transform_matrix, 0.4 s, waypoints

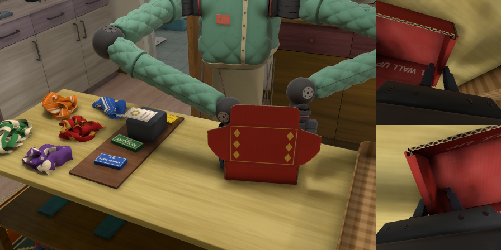R 776 65 14, -1 2 -100, -5 100 2, 40. L 767 276 66, 37 0 -93, -4 100 -2, 24. Base. Camera 1838 185 825, -83 -20 -52, -21 98 -4
right matrix: -0.999 -0.045 -0.006 0.776 -0.045 0.999 0.018 0.065 0.006 0.019 -1.000 0.014; gripper: 0.040
left matrix: -0.929 -0.045 0.366 0.767 -0.049 0.999 -0.001 0.276 -0.366 -0.019 -0.930 0.066; gripper: 0.024
base: 0.000 0.000 0.000

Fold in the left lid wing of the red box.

right matrix: -0.999 -0.045 -0.001 0.776 -0.045 0.999 0.004 0.066 0.001 0.004 -1.000 0.002; gripper: 0.041
left matrix: -0.990 -0.053 0.131 0.778 -0.071 0.988 -0.138 0.293 -0.122 -0.146 -0.982 0.113; gripper: 0.015
base: 0.000 0.000 0.001
